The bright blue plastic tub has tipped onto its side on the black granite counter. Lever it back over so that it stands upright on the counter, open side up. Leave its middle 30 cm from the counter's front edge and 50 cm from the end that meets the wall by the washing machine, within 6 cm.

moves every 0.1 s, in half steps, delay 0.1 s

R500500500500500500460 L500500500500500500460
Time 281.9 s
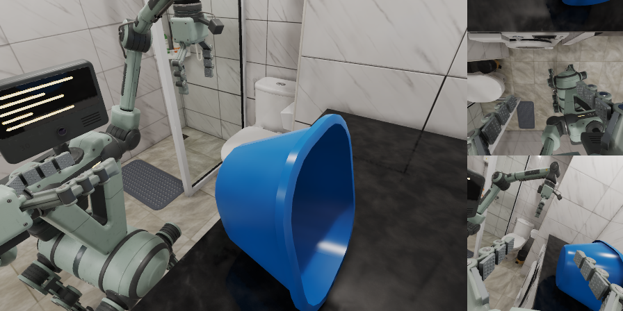C535 R440558337551507585584478451116e376632283 L472560421500600500459500409116e421539476

R503502500498502501460 L503500498498496501460
R508502497497502502460 L511500494494492502460
R516506495495504507500 L522502486487486505500e533514507
R527510492490508510460 L534504478482478509500e554524511
R539514485487510513460 L550510473480472510460e564530503
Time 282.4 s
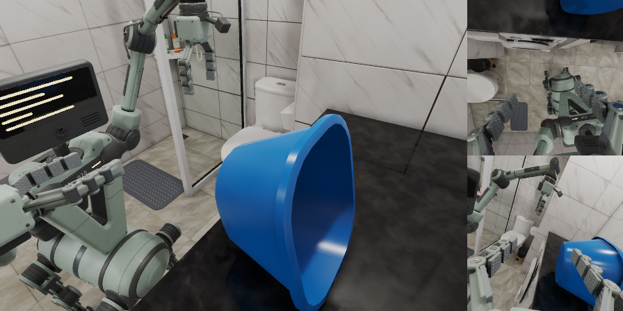C535 R444559336554513583584480449094e376629282 L477561418496600491470490405100e428542477

R545518480487510513460 L563514463477472510460e568534495
R551522475487510513460 L571520457477472510460e571540490
R555524472487512513460 L575524456477472510460e569544487
R553524471487512513460 L575526456477472510460
R552524469487512513464 L575528456479472509460
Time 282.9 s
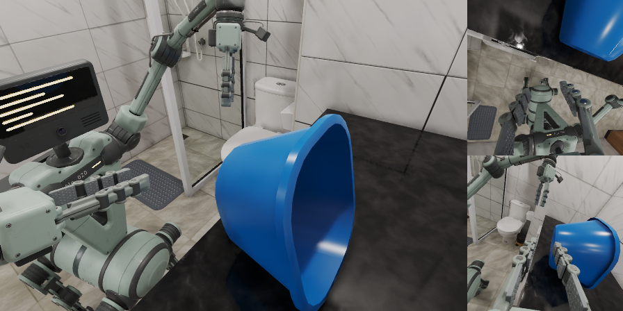C535 R458565329559530575581483443022e381621284 L496566407492595469498469405050e446553473

R552524469487510513500 L574528455478472507460
R552524466487510513500 L575528456478472507464
R552524469487512513500 L579526458477472510500
R551524468487512513500 L578524457477472510500
R551524468487512513500 L578524457478472507500
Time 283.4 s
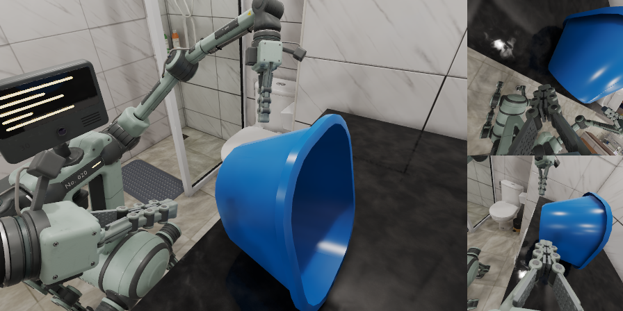C535 R472572320561547564577486437000e387613287 L518574395494585448527451417000e457562465

R552524469487512513500 L578524459478472507500
R549522472487512513500 L574520462479472509500
R544518475487512513500 L567516465479472509500
R537514479487510513500 L555510470478472507500
R529510485487510513500 L544506478478472507500
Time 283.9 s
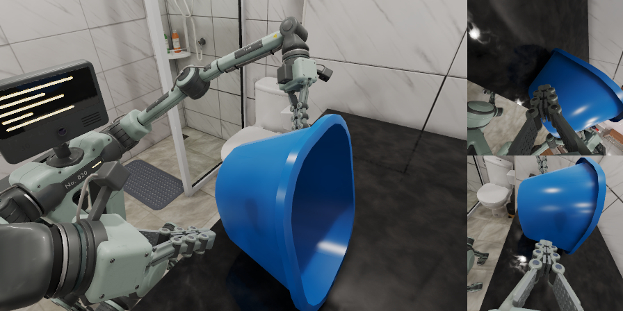C535 R485578312559562552572488432000e394604292 L537579385503573431552440439000e465572457

R521508491489510509500 L532504485481476508500
R513504495492508506500 L520502490487484505500
R506502495 L511500494493492501500
L503498498497496500500
hold
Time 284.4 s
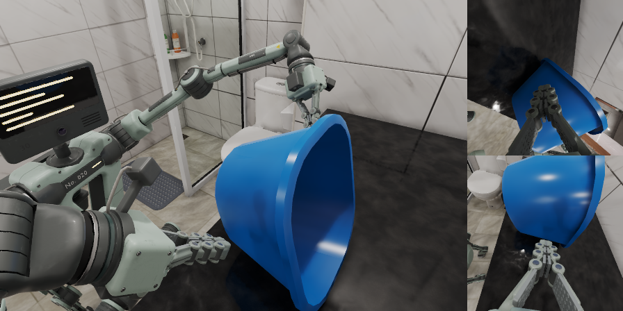C535 R489579311558568545569488429000e397600295 L542580383510565425562437453000e466573463

hold
R503500500498500501500
R514502502497502502500 L503502490498498501500
R527504502495504504500 L507504477495492504500
R544508501492506506500 L512508460492486509500
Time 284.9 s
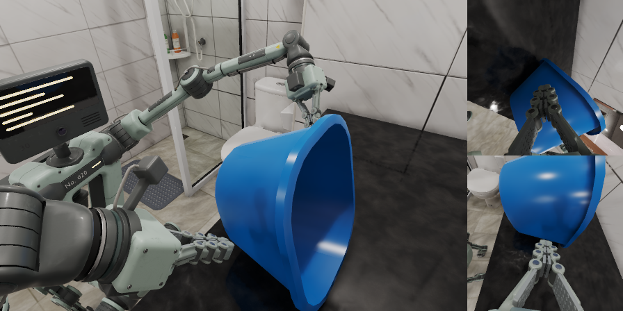C535 R492579311558570542568487428000e399598297 L543580380511564424564437456000e466574462

R557508504490508510500 L515508448489482511500
R553508509490508510500 L510506451490484510500
R541506514491506507500 L499504460491486507500
R527502515 L492500471
R518498516497502500500 L490498480
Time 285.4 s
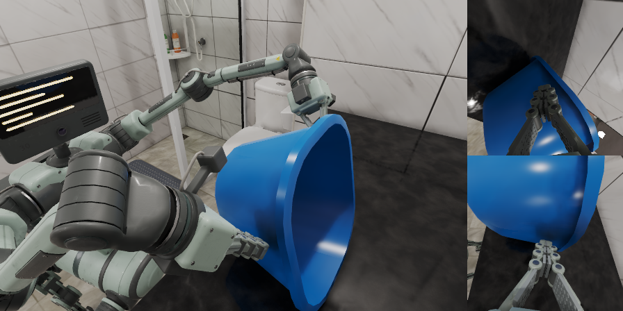C535 R504581314554577534566487426000e408589309 L544582368516559421574439470000e466574460

R514500514 L488498484500500500500
R514498517 L486500483
R512496519499498496500 L486498483499502498500
R512494519497496492500 L487496480496504495500
R514490517493496488500 L488490479491506492500
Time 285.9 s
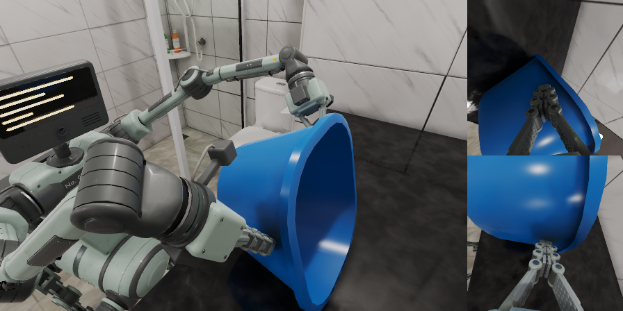C535 R505581314555577531564484425000e408588310 L544581368520558421573437472000e465573462

R515486516491496482500 L490488480487506487500
R513482520487496477500 L488486484482504481500
R509482524483496472500 L483482488480504475500e493498562
R500484533482494471500 L475484497479506473500e492504570
R491488537481492469500 L466490502478506472500
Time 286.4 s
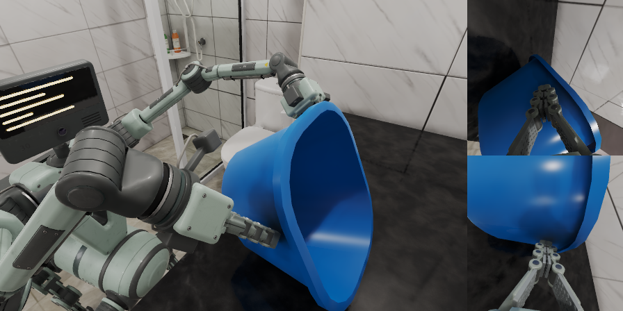C535 R506577315570568519558460429000e403595302 L544577369531540414558420484000e464573477

R483490546480492468500 L459496509478504472500
R475496553481494469500 L450498517479504470500
R469502557481492469500 L442500523479506470500
R465508563482490471500 L439506525479506470500
R464512564483490472500 L438512528482504471500
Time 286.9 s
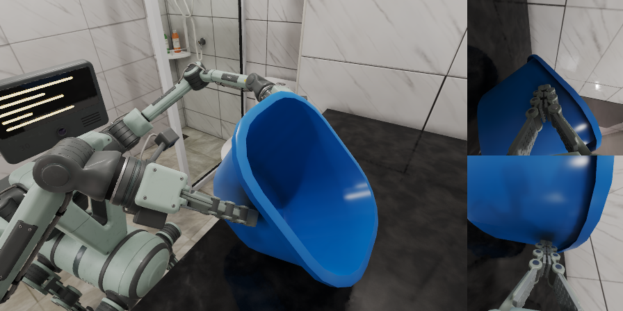C535 R497576324587548508543431442000e390606290 L535577379540510409533406504000e460584503

R464518564484490477500 L437518527482504471500
R465524563486490483500 L439522525485506474500
R470528562490490487500 L441526529488506479500
R476536560494490492500 L445528528494504482500
R482538558496490495500 L452532523496504485500
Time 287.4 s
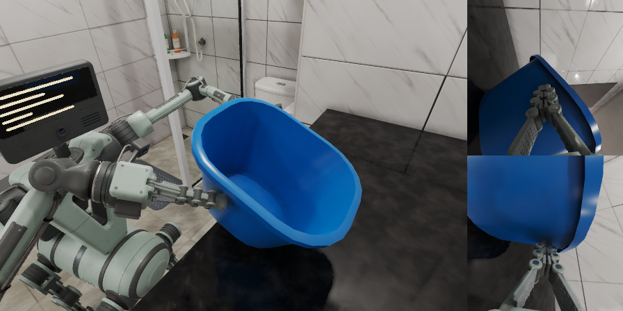C535 R486581336594532507532418452000e382614284 L523582392542487410511402519000e456603520

R495538552499490498500 L466534519497504490500
R511536550500490500500 L481534515501504494500
R532534544501490502500 L502532509503502498500
R551528536503488500500 L521528501
R572522530503488500500 L545524495503502500500
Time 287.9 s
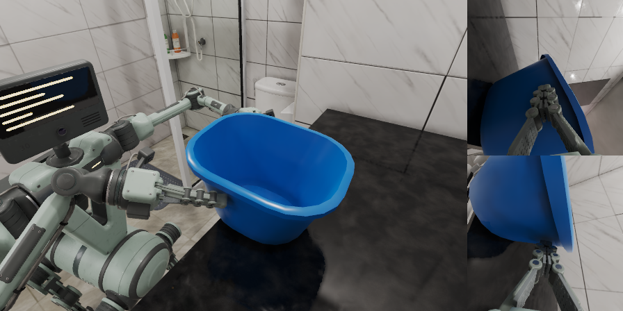C535 R490589344594532511533417455000e385618285 L524590401544483412506402521000e453617525

R591518525502490499500 L561518490
R603510521502490499500 L574510485502502499500
R609506519502490499500 L583508483502502499500
R612504519 L588506482502500499500e544518443
R612500519500492497500 L589506481
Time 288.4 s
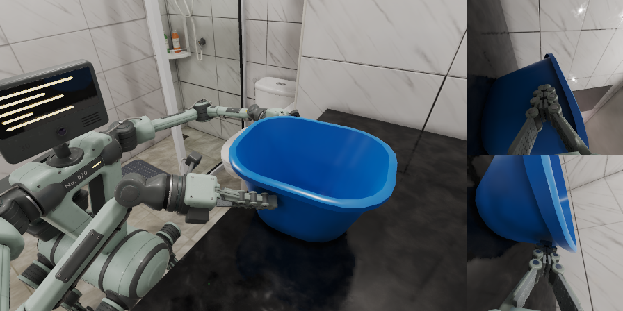C535 R516591344593532516536418456000e401619295 L548592403547483413505402521000e463626514

R610500518500490497500 L588502479503500500500
R609500516 L584502477
R600500518500494497500 L578502477500500500500
R590498518500494497500 L571504477
R578498518500494497500 L558504477502502499500
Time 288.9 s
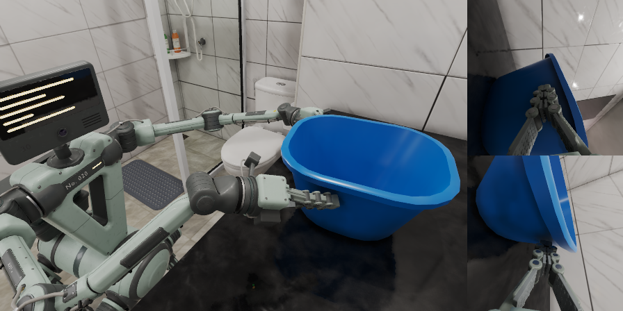C535 R544591343593532519537418457000e416614311 L574592403549483414505403522000e473628495

R566498519 L548502477
R553498519502496499500 L538502478502502499500
R543500519 L527502476
R529498521 L514502476
R519498521500494497500 L506502478
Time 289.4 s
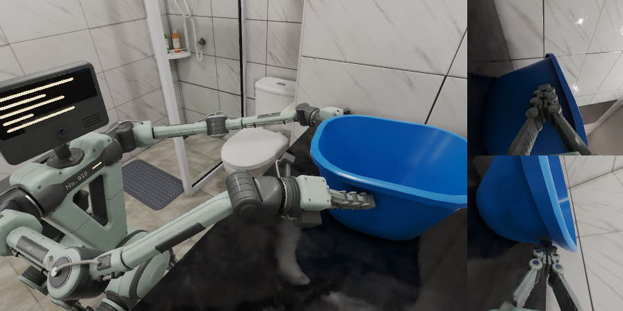C535 R557591343593532520538418458000e424610323 L586592403550483415504403522000e477625482

L496502478503504500500
R506498521502496499500
hold
hold
R500498516502496499510 L493502485502506499510
R494498505502496499503 L498502494502506499503
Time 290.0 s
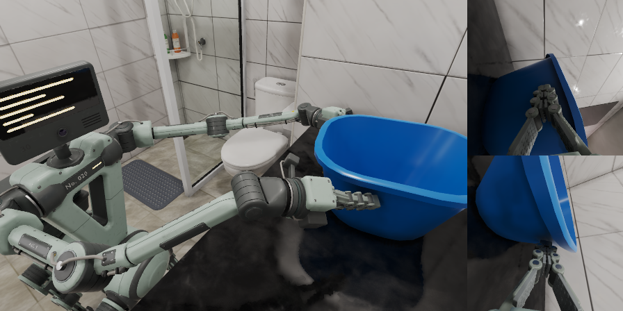C535 R558591342593532521537417458000e424609324 L586592403551484415504402522000e478625481

R485498487 L504502512
R472496468 L510500535
R457492465502498503500 L505492552501500502500
R445486475502498506540 L492484555504500505540
R433476492505500509540 L474478554506500511540e480482569
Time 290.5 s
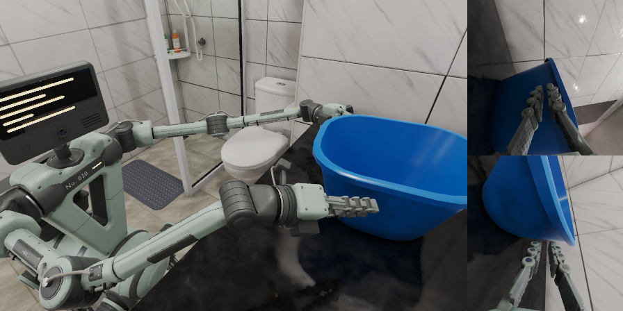C535 R550590337592532523539418457008e418612314 L587591410549485414505402520008e477622484

R425472505507500515540 L460474552507500515540e476474583
R421470519509500518540 L447472546508500517540
R421470526512500521540 L444472539509502518540
R433474527509498521540e487478493 L448476531509502518540
R447476526506498518540 L457480523508500517540
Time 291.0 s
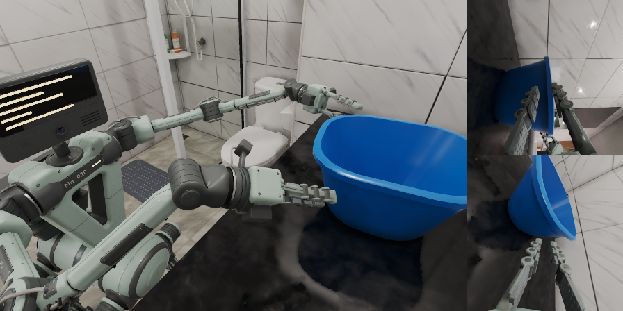C535 R529582340586544525550428451030e411606306 L575584423550499414520403513041e469615505

R465486520505500513540 L471488515507500512540
R479490512505500509540 L482490509505502506540
R491498505502500503540 L492496503502502503540
R497500502500500500537
R500500500
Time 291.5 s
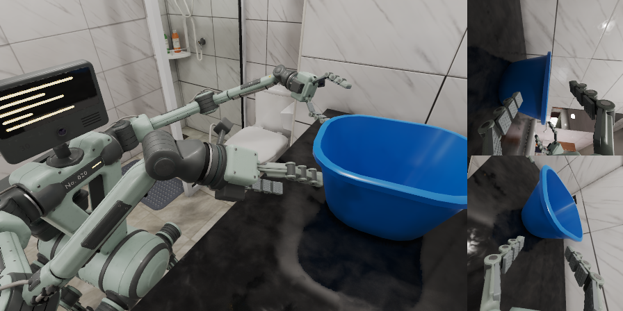C535 R522579344583549527556435449100e410604305 L569581426550507414528404509110e466612508

hold
L500500500
R501500502
hold
hold
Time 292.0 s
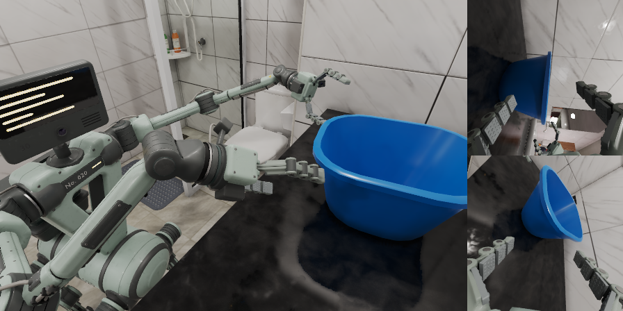C535 R522579344583550527556435449116e410604306 L569581426550507414528404509116e466612508

hold
hold
hold
hold
hold
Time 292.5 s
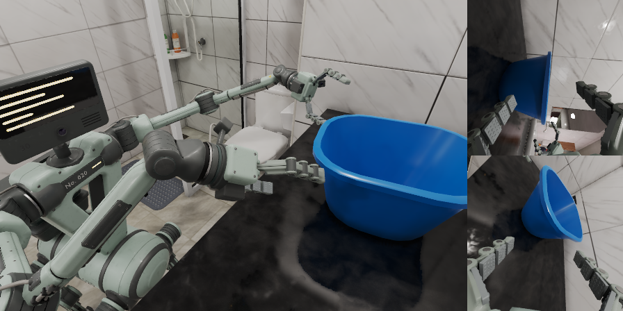C535 R522579344583550527556435449116e410604306 L569581426550507414528404509116e466612508

hold
hold
hold
hold
hold
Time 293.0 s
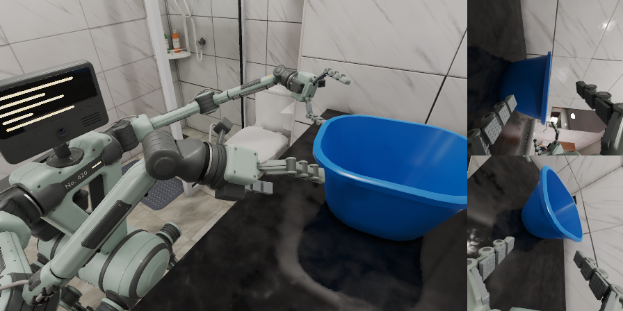C535 R522579344583550527556435449116e410604306 L569581426550507414528404509116e466612508

done
